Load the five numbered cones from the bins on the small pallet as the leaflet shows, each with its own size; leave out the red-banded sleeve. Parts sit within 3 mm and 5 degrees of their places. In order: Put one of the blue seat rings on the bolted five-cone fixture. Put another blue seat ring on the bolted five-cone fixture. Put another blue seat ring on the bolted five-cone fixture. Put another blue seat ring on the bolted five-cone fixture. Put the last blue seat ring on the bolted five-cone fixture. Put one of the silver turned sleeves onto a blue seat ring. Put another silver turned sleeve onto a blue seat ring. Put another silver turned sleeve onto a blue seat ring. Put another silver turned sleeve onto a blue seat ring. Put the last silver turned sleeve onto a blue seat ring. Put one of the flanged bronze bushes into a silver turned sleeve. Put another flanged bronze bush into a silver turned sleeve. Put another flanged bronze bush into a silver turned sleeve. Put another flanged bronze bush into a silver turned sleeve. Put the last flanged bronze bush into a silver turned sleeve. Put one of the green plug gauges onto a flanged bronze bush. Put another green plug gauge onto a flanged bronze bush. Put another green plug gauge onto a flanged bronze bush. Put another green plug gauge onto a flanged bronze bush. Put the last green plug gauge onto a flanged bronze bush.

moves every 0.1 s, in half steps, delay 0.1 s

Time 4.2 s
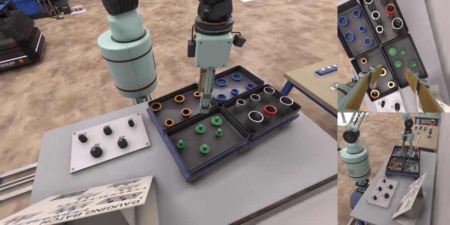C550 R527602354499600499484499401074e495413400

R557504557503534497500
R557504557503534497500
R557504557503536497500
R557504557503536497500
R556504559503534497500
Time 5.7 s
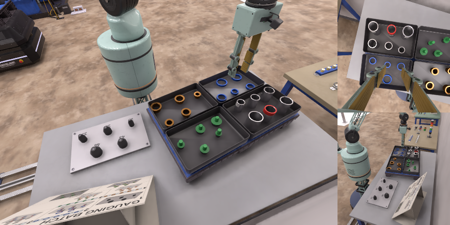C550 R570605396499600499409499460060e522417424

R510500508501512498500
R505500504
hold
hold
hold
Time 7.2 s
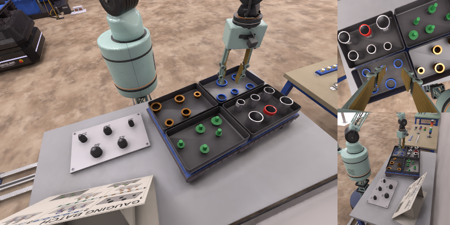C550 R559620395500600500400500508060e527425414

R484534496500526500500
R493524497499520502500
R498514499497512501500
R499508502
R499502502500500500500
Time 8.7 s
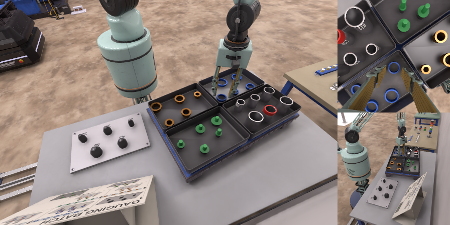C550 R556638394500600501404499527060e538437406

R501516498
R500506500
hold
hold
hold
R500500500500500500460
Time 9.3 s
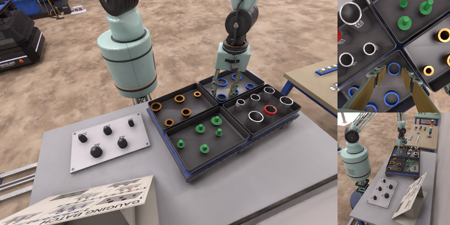C550 R557640394500600500404500527060e539439405

R500500500500500500460
R500500500500500500460
R500500500500500500460
R500500500500500500490
R500500500500500500490
R500500500500500500490
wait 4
R500490500
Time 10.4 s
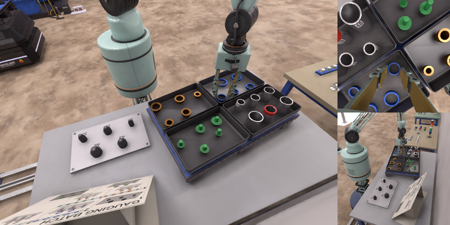C550 R557640394500600500404500527048e539439405

R498476499
R494452500
R487434495
R465430484500498500500
R442438472501494503500
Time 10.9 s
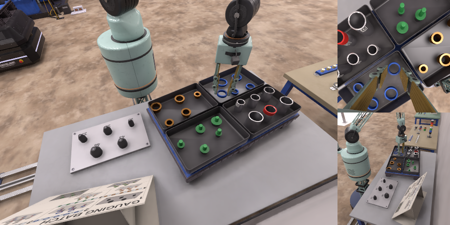C550 R554628393501600500404501526048e528427409

R421456462501492503500
R408474456501490503500
R402488454499488502500
R399498455499488504500
R399504457499488504500
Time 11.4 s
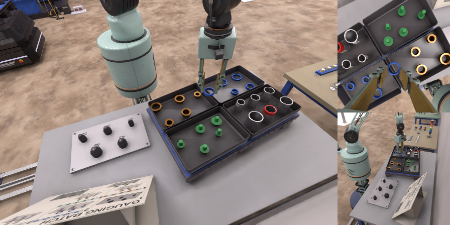C550 R531619382502600501401502517048e508420400

R399508457500486504500
R398508459499486504500
R397508461499486504500
R398510465499486504500
R398510465501486503500
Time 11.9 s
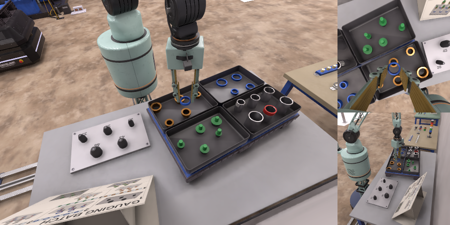C550 R504621371501600500400501507048e490420386

R397508467501486503500
R395506467499486502500
R395508471500486500500
R395504471502486501500
R396498469502488501500
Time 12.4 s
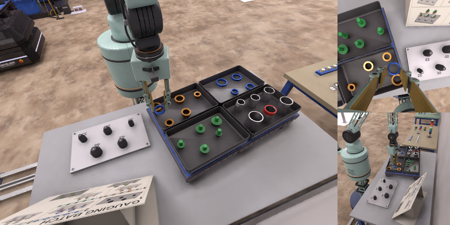C550 R475624364500600499400500495048e469422373

R395498471502490501500
R395496473500490500500
R391492476499488502500
R390494478501488503500
R390498479500490504500
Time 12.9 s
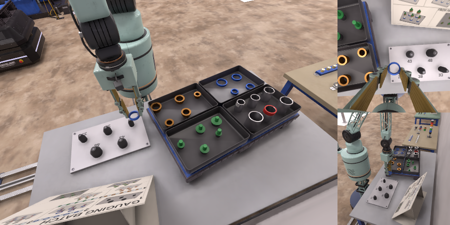C550 R446627360502600500401502484048e441425365

R391502482500490504500
R391508487500488504500
R400522490500488504500
R414534494500488506500
R439542495499486504500
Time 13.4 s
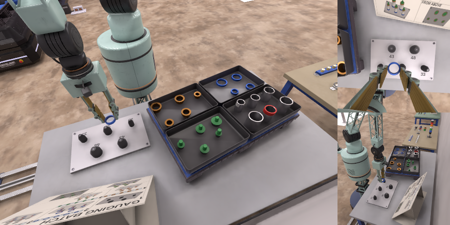C550 R418633360502600501403502475048e415431360

R466546499499486504500
R487540501499492504500
R497526501
R500512500
R500504500
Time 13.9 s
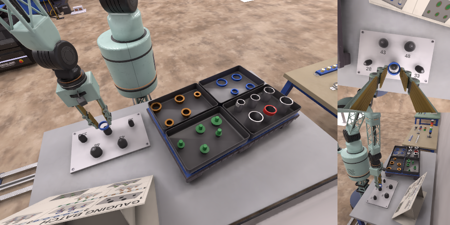C550 R411642360500600500406500467048e409440353

hold
hold
hold
hold
R500510500
R499520502
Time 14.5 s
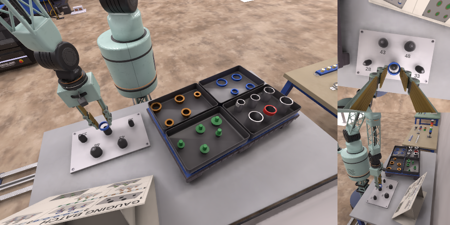C550 R411642360500600500406500467048e409441352

R499532502
R499538502
R500542500
R500540500
R500530500
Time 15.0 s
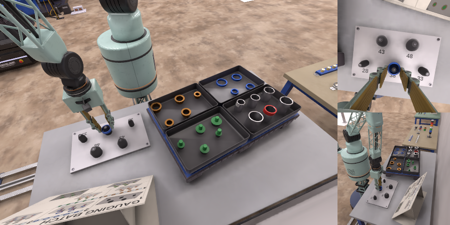C550 R411653360500600501406500467048e407452344

R500520500
hold
hold
R500502500500498500515
R500502500500498500513
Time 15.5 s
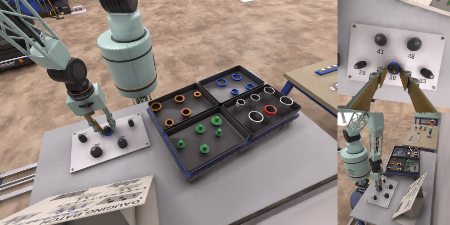C550 R411655360500600500406500467048e406454342

R500502500500500500500
hold
hold
hold
R500490500
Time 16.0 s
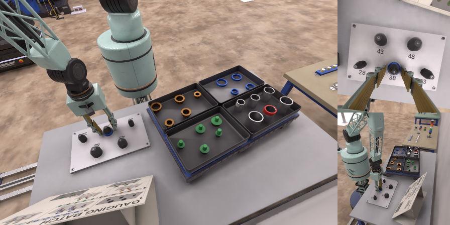C550 R411656360500600500406500467061e406455341

R500476500
R500452500
R501432498
R507416499
R518410499500500500510
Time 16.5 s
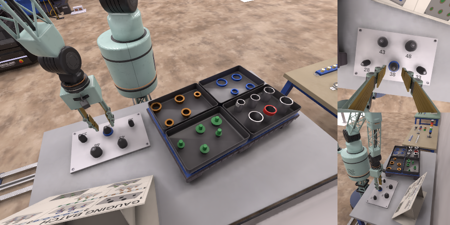C550 R412641360500600500406500467061e410439354

R543418494
R568434491
R591454489
R602468493
R607482497
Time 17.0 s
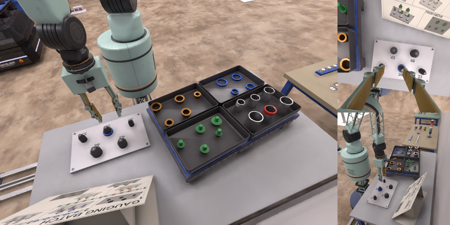C550 R431624358500600499406500467071e432422368

R608490500
R608494505
R608494509
R609492513
R608490515
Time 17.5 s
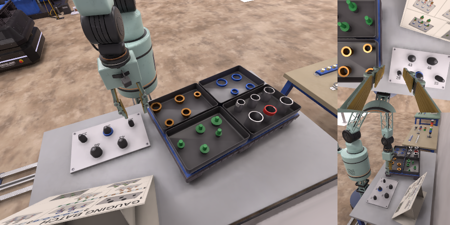C550 R460624361500600499406499467071e458422370

R608488520
R608488522
R608486526
R607484530
R605482533
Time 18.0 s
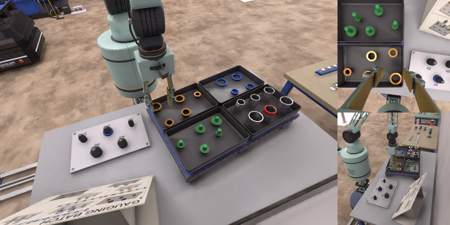C550 R487625371499600499406499467071e484423378

R604482535
R605482540
R603482544
R602482545
R602482547
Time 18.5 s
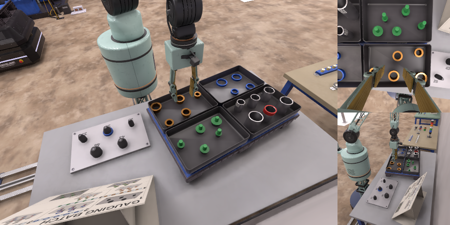C550 R513625385500600499406500467071e507423393

R600480551
R599480553
R597482554
R595486558
R593494563
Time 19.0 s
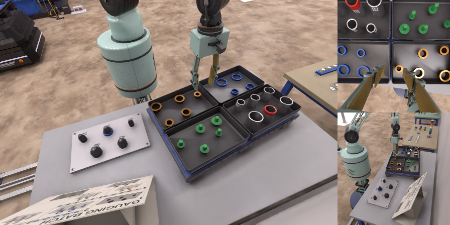C550 R537623401499600499406499466071e522422412

R589502568
R582508570
R573512564
R561514552
R546516542
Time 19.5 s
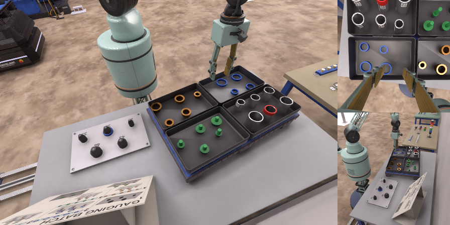C550 R558624417498600498406498467071e535425429

R530518527
R516518515
hold
R501502503
hold
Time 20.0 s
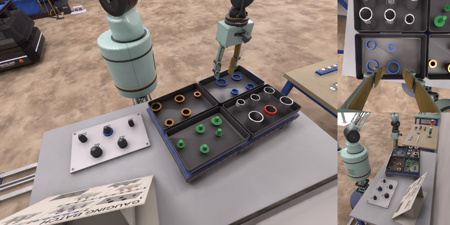C550 R562627421500600499406500467071e539427430

hold
hold
R500508500
R501516498
R501530498
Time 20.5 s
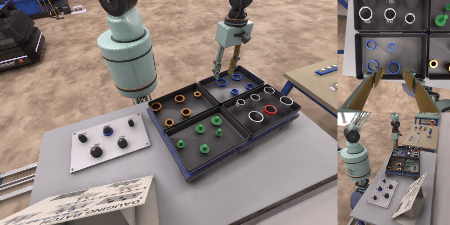C550 R562629421500600500406500467071e541429430

R500540500
R500544500
R500538500
R500524500
R500514500
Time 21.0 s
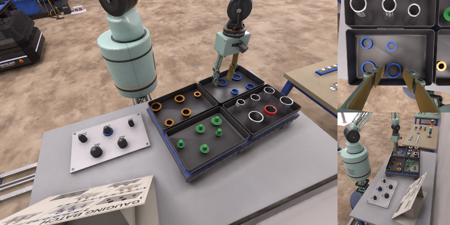C550 R562639421500600500406500467071e548437426

R500506500
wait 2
R500500500500500500460
R500500500500500500460
R500500500500500500460
hold
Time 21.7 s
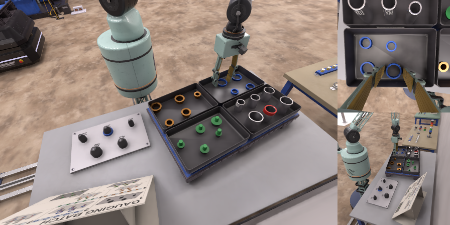C550 R562640421500600500406500467066e549438426

R500500500500500500460
R500500500500500500490
R500500500500500500490
R500500500500500500490
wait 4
R500488500
R500474500
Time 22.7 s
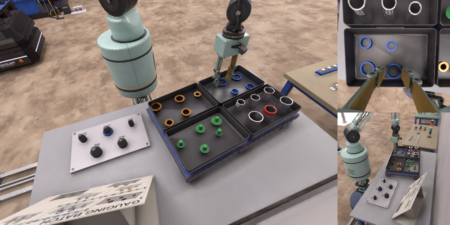C550 R562640421500600500406500467057e548437426

R500450500
R498432499
R490418494
R479416483
R458432464
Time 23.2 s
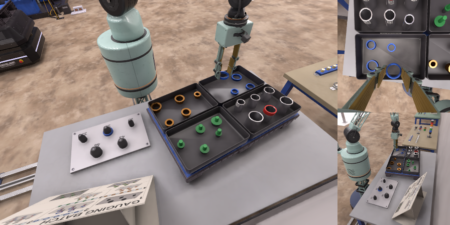C550 R560620419501600499406501467057e532421431

R439450448
R425474435
R415490433
R413504433
R412510435
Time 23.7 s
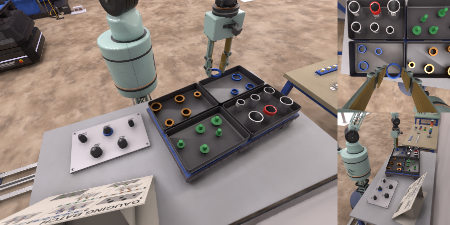C550 R542613405502600501406502466057e514414418

R411512436
R411514436
R411514438
R410514440
R411514443
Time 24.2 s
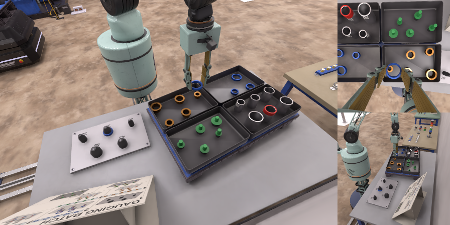C550 R518616387501600500405501468057e501416400

R411516443
R409516442
R409512442
R407510441
R407510441
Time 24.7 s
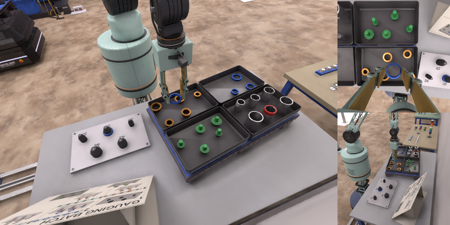C550 R493621372500600500406500467057e484419382

R407510441
R408508439
R406506439
R405504441
R405502441
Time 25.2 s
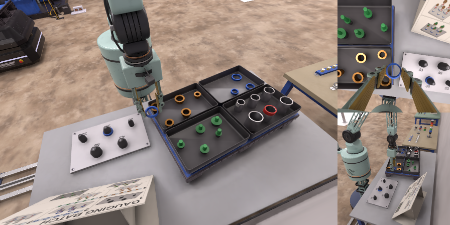C550 R467626358500600500406500467057e461424368

R405502441
R405506442
R401508445
R398510448
R397512450
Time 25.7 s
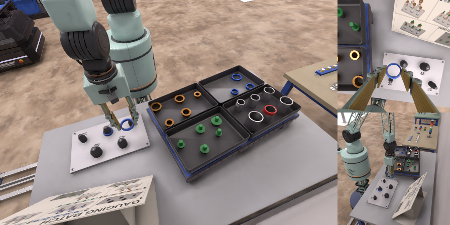C550 R441628344501600501406501467057e437427362

R398518455
R400524460
R403532461
R413536465
R432540475
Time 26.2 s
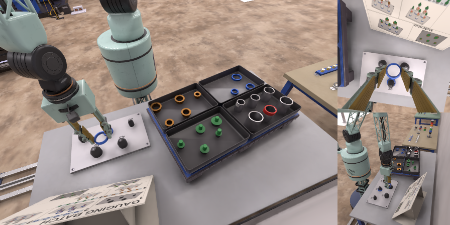C550 R415634333502600501406502467057e416435356

R453540483
R473534491
R488524497
R498512499
R500504500
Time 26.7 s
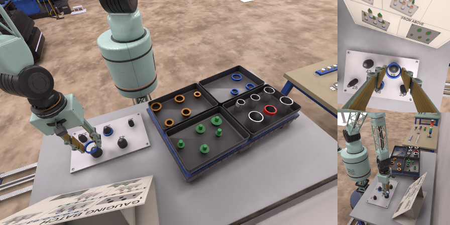C550 R406642330500600500406500467057e410442351

hold
hold
hold
hold
R500510500
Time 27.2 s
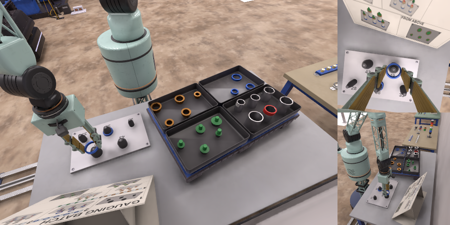C550 R406642330500600500406500467057e410442351

R500520500
R500532500
R500540500
R500544500
R500540500
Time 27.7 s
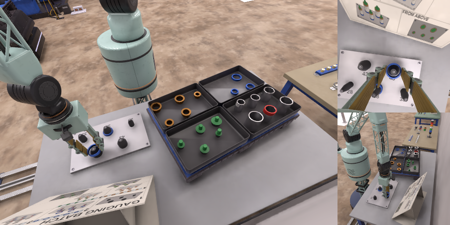C550 R406651330500600501406500467057e409450345

R500528500
R500518500
R500508500
hold
hold
R500504500500500500514
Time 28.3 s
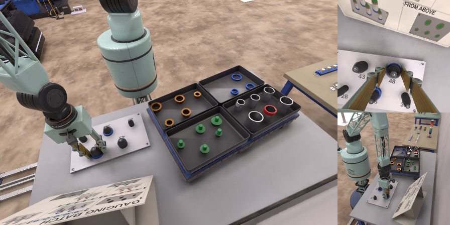C550 R406656330500600500406500467057e408454342

R500504500500500500513
hold
hold
hold
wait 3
R500488500
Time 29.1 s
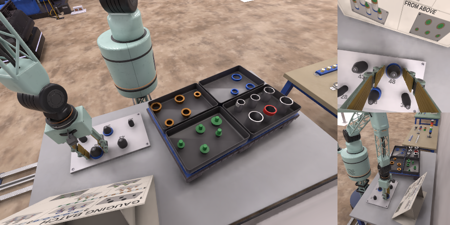C550 R406656330500600500406500467071e408454341

R500474500
R500452500
R500434500
R506416502
R514408508502500501495
